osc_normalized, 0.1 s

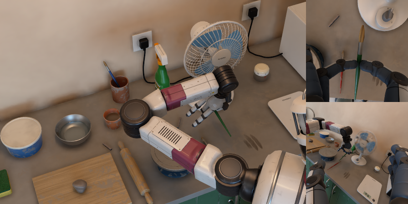R 352 -65 411, 25 96 -7, 90 -21 37, 126, tips 0 -75 145, 23 74 147, 0 74 147, -23 74 147. L 437 405 140, 24 20 -95, 76 -65 6, 3, tips 0 14 129, 23 -92 138, 0 -6 130, -23 -92 138. Camera -763 87 1469, 63 29 -72, 39 -92 -3

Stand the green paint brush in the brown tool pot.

[0.000, 0.000, 0.000, 0.000, 0.000, 0.000, -1.00, 0.000, 0.000, 0.000, 0.000, 0.000, 0.000, 0.000, 0.000, 0.000, 0.000, 0.000, 0.000, -0.021, 0.138, 0.045, 0.058, -0.048, 0.035, 1.00, 0.000, 0.000, 0.000, 0.000, 0.000, 0.000, 0.000, 0.000, 0.000, 0.000, 0.000, 0.000]
